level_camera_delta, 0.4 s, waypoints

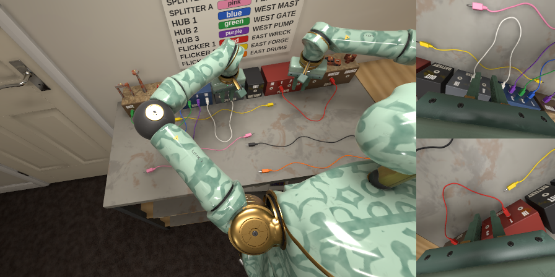R 291 591 560, 2 100 9, -96 0 26, 22. L 15 586 522, -4 99 13, -97 -1 -23, 22. Base. Camera 692, -8 86 51, 100 9 0

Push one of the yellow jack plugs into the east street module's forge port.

R446511496503554501500 L475499496502493500500 B500500500
